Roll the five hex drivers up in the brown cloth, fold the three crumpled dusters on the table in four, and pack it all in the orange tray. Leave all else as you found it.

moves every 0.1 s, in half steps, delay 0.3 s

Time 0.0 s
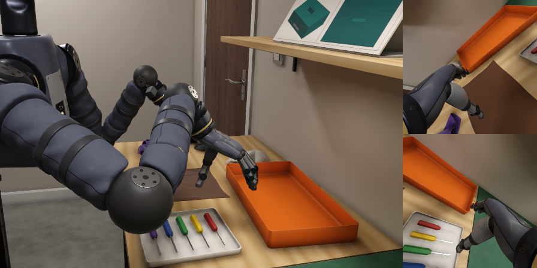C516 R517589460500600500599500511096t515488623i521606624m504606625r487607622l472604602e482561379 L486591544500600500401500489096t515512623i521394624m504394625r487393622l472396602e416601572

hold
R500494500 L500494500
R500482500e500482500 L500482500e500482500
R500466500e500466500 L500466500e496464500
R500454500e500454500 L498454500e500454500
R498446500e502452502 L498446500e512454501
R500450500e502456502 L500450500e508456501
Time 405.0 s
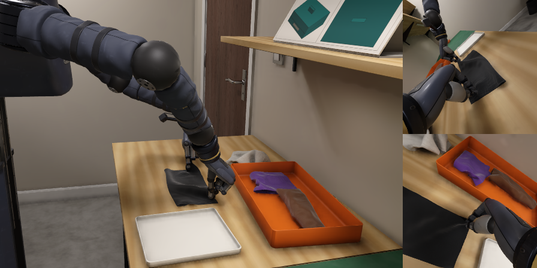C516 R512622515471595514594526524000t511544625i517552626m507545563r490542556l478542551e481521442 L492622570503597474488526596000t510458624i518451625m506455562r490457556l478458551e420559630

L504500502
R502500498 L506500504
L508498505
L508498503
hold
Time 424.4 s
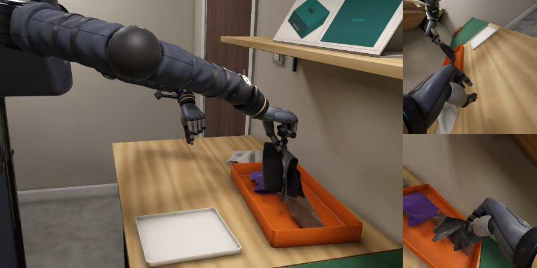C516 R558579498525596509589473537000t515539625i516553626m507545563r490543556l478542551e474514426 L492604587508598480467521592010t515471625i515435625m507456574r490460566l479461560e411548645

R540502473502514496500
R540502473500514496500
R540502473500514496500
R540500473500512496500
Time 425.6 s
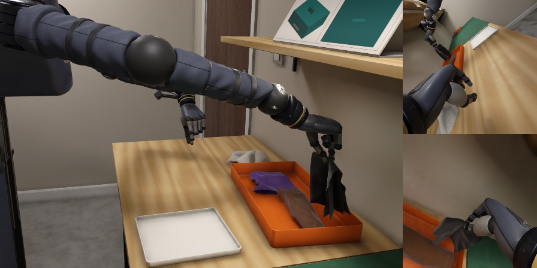C516 R584580483533594504594467511000t516539625i516553626m507545563r490543556l478542551e480519438 L492604587508598480467521592010t515471625i515435625m507456574r490460566l479461560e411548645

R514506499500504498500
R510504499e507496515
R506502498e503494508
hold
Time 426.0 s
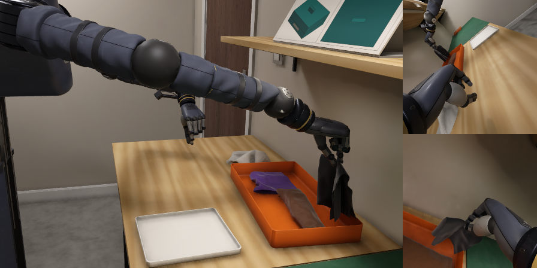C516 R588582482534594503594466508000t516539625i516553626m507545563r490543556l478542551e481521442 L492604587508598480467521592010t515471625i515435625m507456574r490460566l479461560e411548645

hold
hold
hold
hold
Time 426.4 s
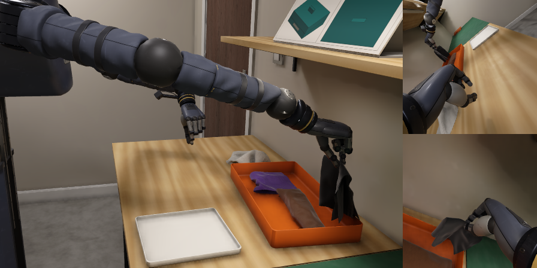C516 R589582482535594503593465507000t516539625i516553626m507545563r490543556l478542551e482520444 L492604587508598480467521592010t515471625i515435625m507456574r490460566l479461560e411548645

hold
hold
hold
hold
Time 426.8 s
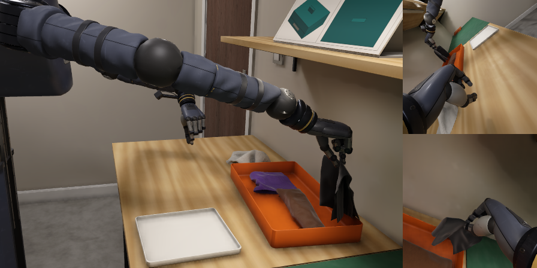C516 R589582482535594503593465507000t516539625i516553626m507545563r490543556l478542551e482520444 L492604587508598480467521592010t515471625i515435625m507456574r490460566l479461560e411548645

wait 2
R500502500
R500504502
R500506502
R500508502
R500510502
R500512502
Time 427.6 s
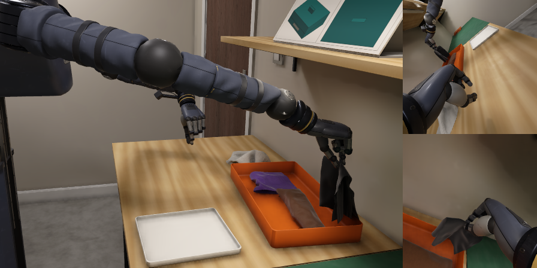C516 R589583482535594503594465507000t516539625i516553626m507545563r490543556l478542551e482521444 L492604587508598480467521592010t515471625i515435625m507456574r490460566l479461560e411548645

R498514502
R498516502
R496516502
R492514501
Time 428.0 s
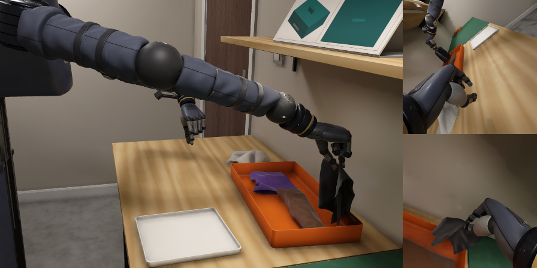C516 R589585483535594503594465508000t516539625i516553626m507545563r490543556l478542551e482522445 L492604587508598480467521592010t515471625i515435625m507456574r490460566l479461560e411548645

R486512501
R482508497
R478504496
R476502496
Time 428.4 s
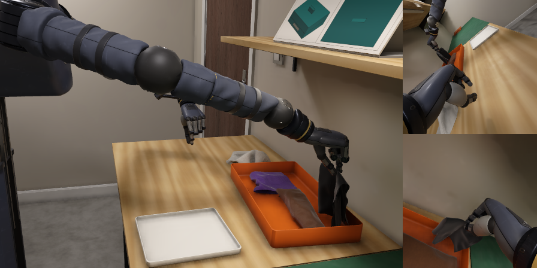C516 R587589483535594503594465507000t516539625i516553626m507545563r490543556l478542551e481524444 L492604587508598480467521592010t515471625i515435625m507456574r490460566l479461560e411548645

R474502496
R474502496
R476502496
R476502496
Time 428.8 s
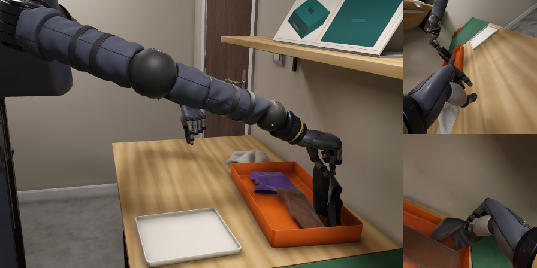C516 R583589482535594503593465507000t516539625i516553626m507545563r490543556l478542551e479525439 L492604587508598480467521592010t515471625i515435625m507456574r490460566l479461560e411548645

R476504496500500502500
R476504496
R476504496e491494481
R476508496
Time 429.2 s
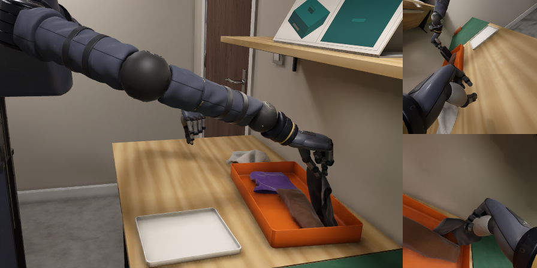C516 R577590481534594503594466507000t516539625i516553626m507545563r490543556l478542551e476525434 L492604587508598480467521592010t515471625i515435625m507456574r490460566l479461560e411548645

R478508496500498502500
R478510496500498504500
R478510496500500504500
R476512496500500504500
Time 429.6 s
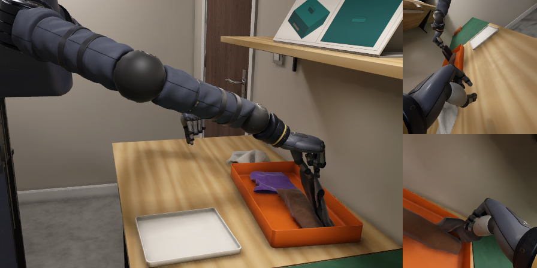C516 R572591481534594503594466508000t516539625i516553626m507545563r490543556l478542551e474525430 L492604587508598480467521592010t515471625i515435625m507456574r490460566l479461560e411549646

R478510496
R478510496500498502500
R478512496500498504500
R480512497
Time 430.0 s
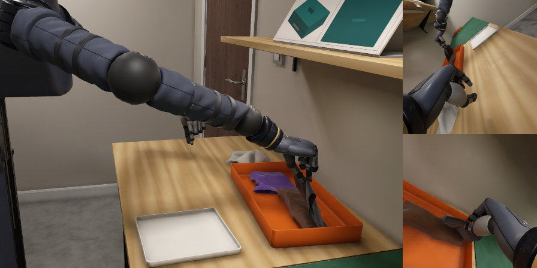C516 R568594480531595503595469508000t516539625i516553626m507545563r490543556l478542551e472525428 L492604587508598480467521592010t515471625i515435625m507456574r490460566l479461560e411549646

R480512497500500502500
R482514497500500504500
R482516497500500504500
R482518499500500504500
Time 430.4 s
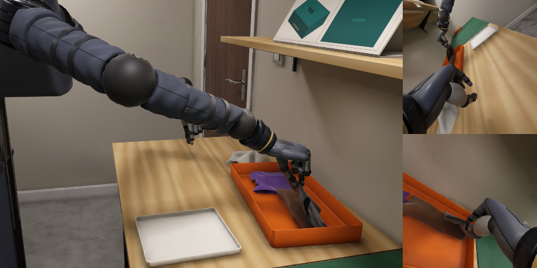C516 R563596479530596503595470509000t516539625i516553626m507545563r490543556l478542551e470526425 L492604587508598480467521592010t515471625i515435625m507456574r490460566l479461560e411549646

R484518499500500504500
R486518499500500504500
R484518497500500504500
R484518497500500504500
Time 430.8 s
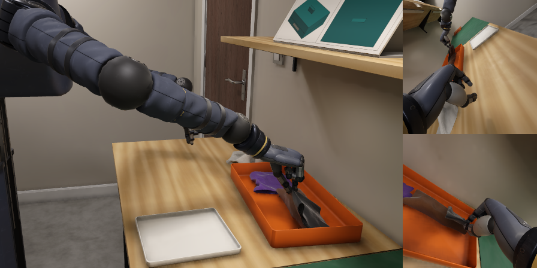C516 R560600478527596503596473509000t516539625i516553626m507545563r490543556l478542551e469527424 L492604587508598480467521592010t515471625i515435625m507456574r490460566l479461560e411549646

R484518497500500504500e500500500
R486520499500500504500
R488520499500500504500
R490522499500498506500
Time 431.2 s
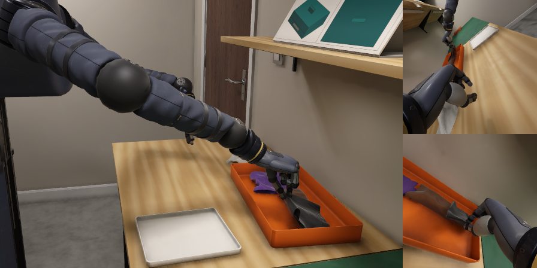C516 R556604478524597502597476509000t516539625i516553626m507545563r490543556l478542551e469528424 L492604587508598480467521592010t515471625i515435625m507456574r490460566l479461560e411548646

R492520499500498506500
R494520500500500506500
R496520498500500506500
R496518500500498504500
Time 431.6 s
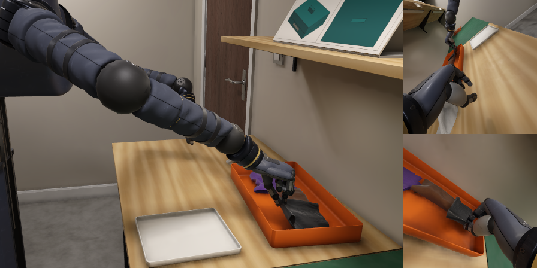C516 R554609477520598502597480510000t516539625i516553626m507545563r490543556l478542551e469529424 L492604587508598480467521592010t515471625i515435625m507456574r490460566l479461560e411548645

R496516500500498504500
R496514498500500504500
R498510498500500504500
R498510500
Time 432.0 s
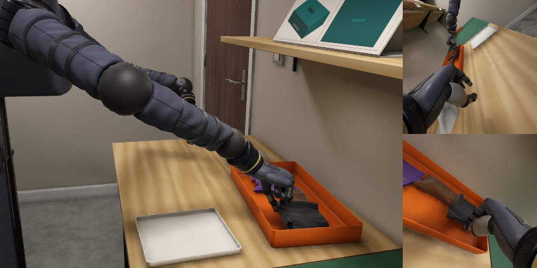C516 R553613477517599502598483511000t516539625i516553626m507545563r490543556l478542551e469530425 L492604587508598480467521592010t515471625i515435625m507456574r490460566l479461560e411548645

R500506500
R498504500500500502500
hold
R500500502
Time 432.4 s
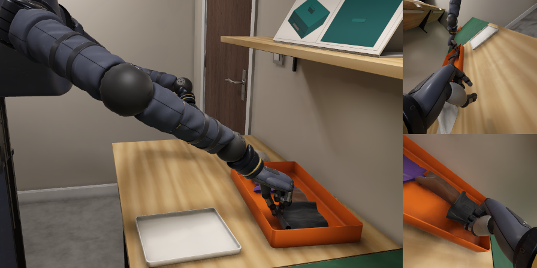C516 R553615477515599502598485511000t516539625i516553626m507545563r490543556l478542551e469531426 L492604587508598480467521592010t515471625i515435625m507456574r490460566l479461560e411548645

hold
hold
hold
R498502500500500498500
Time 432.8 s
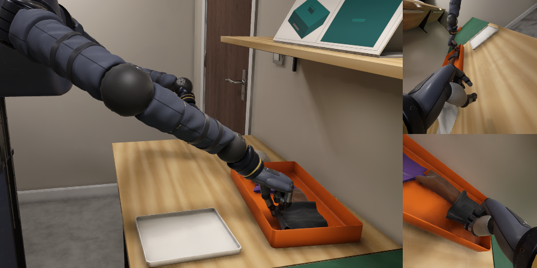C516 R552615477514599502598486511000t516539625i516553626m507545563r490543556l478542551e470531427 L492604587508598480467521592010t515471625i515435625m507456574r490460566l479461560e411548645

R498502500500500494500
R496502500500500494500
R496502498501500492500
R496504498501500492500
R498504500500500494500
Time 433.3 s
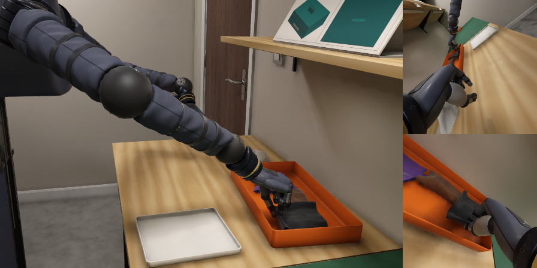C516 R552615477517599502598483511000t516539625i516553626m507545563r490543556l478542551e469532426 L492604587508598480467521592010t515471625i515435625m507456574r490460566l479461560e411548645

hold
hold
hold
R500498500t502523491
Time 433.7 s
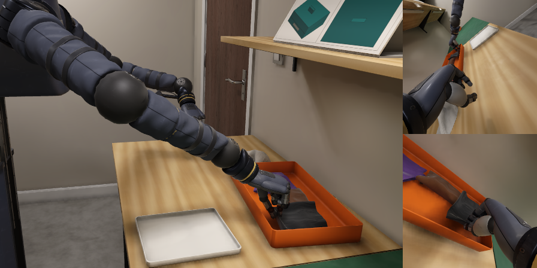C516 R552616477521598502597479511000t516539625i516553626m507545563r490543556l478542551e467534425 L492604587508598480467521592010t515471625i515435625m507456574r490460566l479461560e411548645

R502496500t501516494i503485494m500500502r500499502l500499501
R504496500t500501498i500500498m500499507r500498506l501498505
R504496500t499491499i498512500r500499506l501497506
R504496500t499488499i498512499m500500506r500498508l501498506
R504494500t499488500i498512500m499500506r500499505l500499504
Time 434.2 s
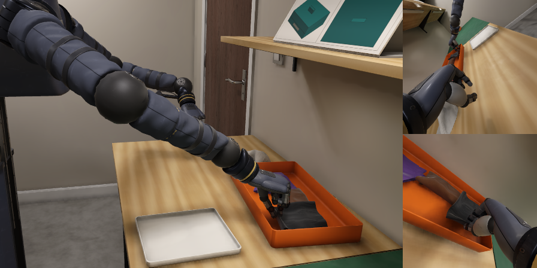C516 R552616477521598502597479511000t516539625i517554626m507544566r490542558l478541552e467534425 L492604587508598480467521592010t515471625i515435625m507456574r490460566l479461560e411548645

Rt500495501i500504500m499499504r500499503l500500502
R502498500t500499500i500501500m500500502r500500501l500500502
Rt500501500l500500501
hold
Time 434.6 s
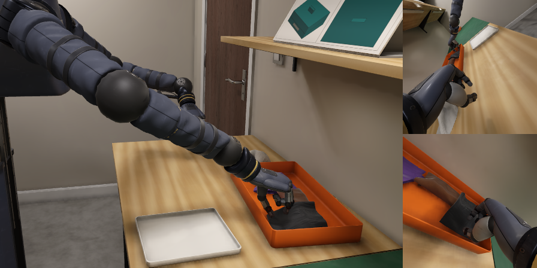C516 R553615477521598502597479511012t515527624i515566625m506543574r490540565l479539559e468533425 L492604587508598480467521592010t515471625i515435625m507456574r490460566l479461560e411548645

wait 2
R498496500
R494490500500498502500
R492482499500498504500e505478492
R488478499500498504500
R490474501500498504500
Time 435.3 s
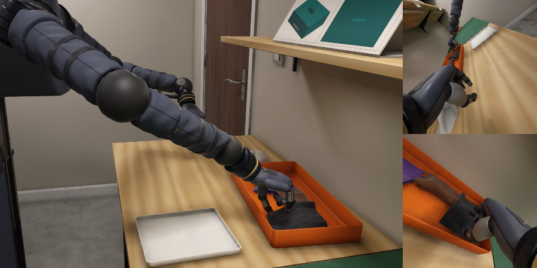C516 R553614477521598502597479511011t515528624i515566625m507544574r490540566l478539560e468532425 L492604587508598480467521592010t515471625i515435625m507456574r490460566l479461560e411548645

R490474505500498504500
R493472510500498504500
R495470512
R495470514500498502500
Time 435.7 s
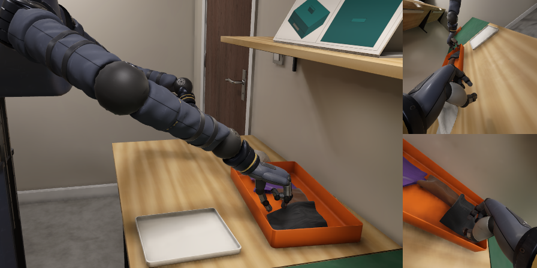C516 R551609477518598503598482513011t515528624i515566625m507544574r490540566l478539560e468528423 L492604587508598480467521592010t515471625i515435625m507456574r490460566l479461560e411548645

R495470514500498502500
R495472514498498502500
R495472514500498502500
R495472512500498502500
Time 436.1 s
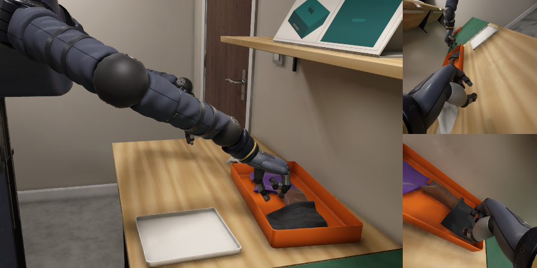C516 R550603480516599503598484514011t515528624i515566625m507544574r490540566l478539560e468524422 L492604587508598480467521592010t515471625i515435625m507456574r490460566l479461560e411548646

R497474512500498502500
R497480510500498502500
R498488506
hold
